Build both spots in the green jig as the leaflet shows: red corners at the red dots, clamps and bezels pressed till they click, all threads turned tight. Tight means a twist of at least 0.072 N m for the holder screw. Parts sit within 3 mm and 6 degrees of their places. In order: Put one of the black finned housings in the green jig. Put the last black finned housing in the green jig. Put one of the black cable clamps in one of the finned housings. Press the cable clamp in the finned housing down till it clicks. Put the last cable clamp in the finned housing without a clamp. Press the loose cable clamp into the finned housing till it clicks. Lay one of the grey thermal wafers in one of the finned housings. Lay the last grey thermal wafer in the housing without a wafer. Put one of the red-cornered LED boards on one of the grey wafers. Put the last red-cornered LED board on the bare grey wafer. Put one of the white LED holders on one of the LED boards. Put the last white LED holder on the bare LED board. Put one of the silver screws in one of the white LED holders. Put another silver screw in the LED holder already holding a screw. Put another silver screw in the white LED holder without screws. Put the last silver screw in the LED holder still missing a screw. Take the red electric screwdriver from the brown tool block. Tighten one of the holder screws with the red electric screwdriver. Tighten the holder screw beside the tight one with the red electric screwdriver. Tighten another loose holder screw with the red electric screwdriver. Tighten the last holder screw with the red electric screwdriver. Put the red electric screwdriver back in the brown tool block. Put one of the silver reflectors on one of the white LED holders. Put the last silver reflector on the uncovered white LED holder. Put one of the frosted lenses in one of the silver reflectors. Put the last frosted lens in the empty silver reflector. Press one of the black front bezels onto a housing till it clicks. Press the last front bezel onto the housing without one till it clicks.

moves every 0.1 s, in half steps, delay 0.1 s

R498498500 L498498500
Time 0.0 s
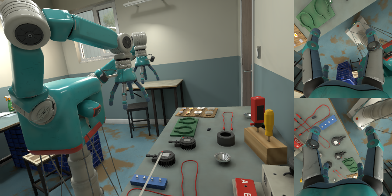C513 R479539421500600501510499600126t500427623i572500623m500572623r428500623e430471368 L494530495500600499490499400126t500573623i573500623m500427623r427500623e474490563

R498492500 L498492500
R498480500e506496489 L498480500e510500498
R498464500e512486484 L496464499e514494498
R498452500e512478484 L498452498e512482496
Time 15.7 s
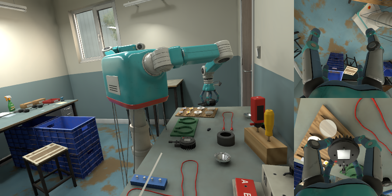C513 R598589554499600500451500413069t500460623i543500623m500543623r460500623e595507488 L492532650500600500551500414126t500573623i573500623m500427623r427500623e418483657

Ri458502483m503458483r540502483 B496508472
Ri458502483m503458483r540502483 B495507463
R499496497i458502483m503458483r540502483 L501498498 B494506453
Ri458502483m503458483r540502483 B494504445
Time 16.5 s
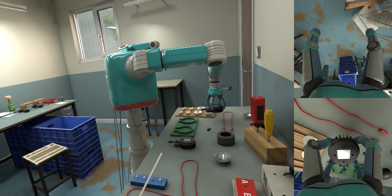C513 R595589513500600500425500434069t500460623i543500623m500543623r460500623e570507451 L525532638500600500521500402126t500573623i573500623m500427623r427500623e460483670

Ri458502483m503458483r540502483 L500498500 B493494420
Ri458502483m503458483r540502483 B494492421
Ri458502483m503458483r540502483 B494489424
Ri458502483m503458483r540502483 B495487428
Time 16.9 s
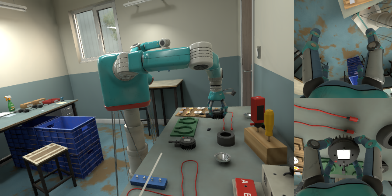C513 R587589491500600500414500449069t500460623i543500623m500543623r460500623e554507437 L543532627500600500502500400126t500573623i573500623m500427623r427500623e482483671

Ri458502483m503458483r540502483 B495485433
Ri458502483m503458483r540502483 B495483445
Ri458502483m503458483r540502483 L498498500 B495481458
Ri458502483m503458483r540502483 L496498503 B495480470
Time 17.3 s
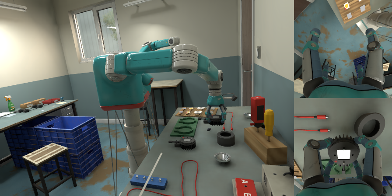C513 R578589471500600500406500466069t500460623i543500623m500543623r460500623e532507422 L560532613500600500483500401126t500573623i573500623m500427623r427500623e511483666

Ri458502483m503458483r540502483 B495478484
Ri458502483m503458483r540502483 L496498503
Ri458502483m503458483r540502483
R498494502i458502483m503458483r540502483
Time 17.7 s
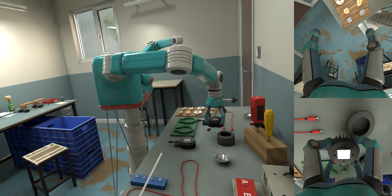C513 R577589468500600500405500468069t500460623i543500623m500543623r460500623e529507421 L562532611500600500480500402126t500573623i573500623m500427623r427500623e515483666

Ri458502483m503458483r540502483
Ri458502483m503458483r540502483
Ri458502483m503458483r539502483
Ri458502483m503458483r539502483
